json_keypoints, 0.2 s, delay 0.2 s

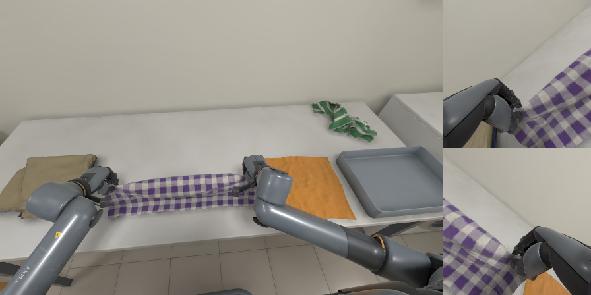R 482 -146 917, 17 0 -99, 98 -2 17, 0, tips 17 44 121, 25 59 124, 6 59 124, -13 54 121. L 494 315 917, 16 1 -99, -99 3 -16, 0, tips 17 -44 121, 24 -58 125, 6 -56 124, -13 -52 121. Base. Head -7 49. Camera 128 -9 1488, 66 -8 -75, -12 -99 0
{"right": {"points": [461.7, -145.8, 1035.3, 472.6, -145.7, 915.4, 492.2, -146.2, 918.8], "thumb": [17.4, 43.6, 121.0], "index": [24.6, 59.1, 124.2], "middle": [5.6, 59.3, 123.8], "ring": [-13.2, 54.4, 121.3]}, "left": {"points": [474.5, 313.3, 1035.6, 484.1, 315.0, 915.6, 503.8, 314.3, 918.9], "thumb": [16.7, -43.6, 120.9], "index": [24.5, -57.7, 124.5], "middle": [5.6, -56.1, 123.7], "ring": [-13.0, -52.1, 121.2]}, "base": [0.0, 0.0, 0.000], "head": [-0.119, 0.849]}

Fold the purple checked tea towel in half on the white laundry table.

{"right": {"points": [500.2, -148.2, 1008.2, 504.9, -147.6, 887.9, 524.8, -148.2, 890.3], "thumb": [20.4, 63.2, 111.8], "index": [23.6, 43.8, 118.0], "middle": [5.6, 52.4, 120.8], "ring": [-13.3, 54.3, 121.3]}, "left": {"points": [513.3, 312.5, 1008.4, 516.6, 314.9, 888.0, 536.5, 314.2, 890.3], "thumb": [20.2, -62.9, 111.9], "index": [23.5, -42.1, 118.2], "middle": [5.6, -49.9, 120.5], "ring": [-13.1, -52.0, 121.2]}}
